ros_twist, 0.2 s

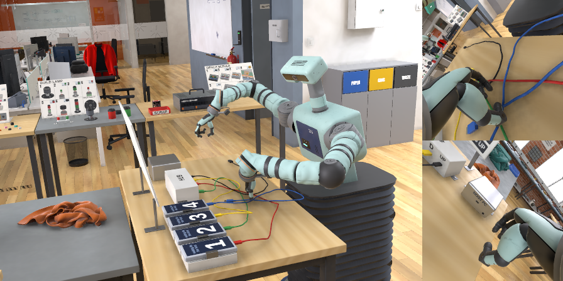R 498 -331 131, 0 0 -100, 100 0 0, 14, tips 14 21 90, 14 58 91, 6 36 62. L 462 155 14, 0 0 -100, 26 96 0, 16, tips 14 -20 91, 14 -60 92, 5 -36 62. Base. Camera 1010 1603 696, -26 -92 -28, -96 28 -5

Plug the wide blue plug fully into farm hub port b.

right_twist: {linear: {x: 0.000, y: 0.000, z: 0.000}, angular: {x: 0.00, y: 0.00, z: 0.00}}
right_gripper: {position: 0.014}
right_thumb: {thumb_x: 0.000, thumb_y: 0.000, thumb_z: 0.000}
right_index: {index_x: 0.000, index_y: 0.000, index_z: 0.000}
right_middle: {middle_x: 0.000, middle_y: 0.000, middle_z: 0.000}
left_twist: {linear: {x: 0.030, y: -0.005, z: 0.063}, angular: {x: 0.02, y: 0.01, z: 0.02}}
left_gripper: {position: 0.016}
left_thumb: {thumb_x: 0.000, thumb_y: 0.000, thumb_z: 0.000}
left_index: {index_x: 0.002, index_y: 0.005, index_z: 0.001}
left_middle: {middle_x: 0.000, middle_y: 0.000, middle_z: 0.000}
cmd_vel: {linear: {x: 0.000, y: 0.000}, angular: {z: 0.00}}
